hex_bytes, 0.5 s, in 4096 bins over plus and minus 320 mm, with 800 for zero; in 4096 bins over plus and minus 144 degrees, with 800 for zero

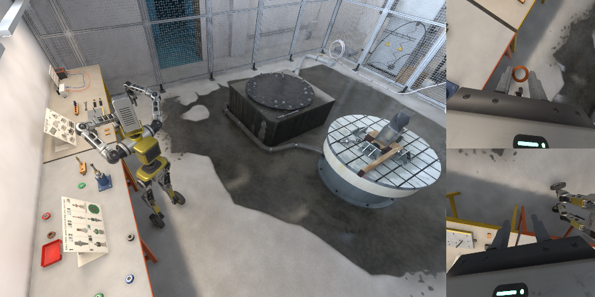R -882 1222 1754, 0 100 0, 80 0 -60, 44. L -927 1264 1437, -33 89 31, 69 0 73, 33. Base. Camera 1570, 1 73 68, 100 -1 0

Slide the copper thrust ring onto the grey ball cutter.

8078067FE8008008009998028037FE800800800FEE93480B836
